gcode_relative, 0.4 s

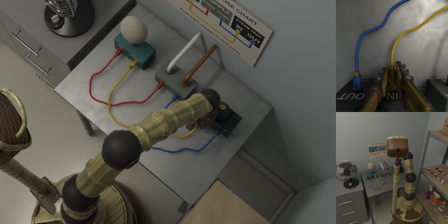R 586 -47 868, -1 0 -100, -16 99 0, 17. Camera 88 -275 2681, 23 18 -96, 73 -69 5

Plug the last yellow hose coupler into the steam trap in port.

G91 G1 X1.6 Y-1.0 Z-2.4 A0.0 B0.0 C0.0 S0.5
